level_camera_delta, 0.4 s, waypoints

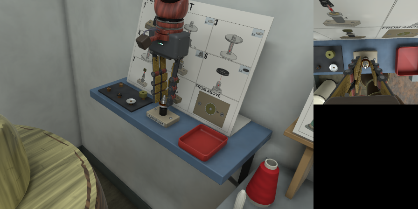R 38 338 607, 0 100 0, 71 0 -70, 24. Base. Camera 409, 2 51 86, 100 -5 0

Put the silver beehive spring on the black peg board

R499499499500500500490 B500500500
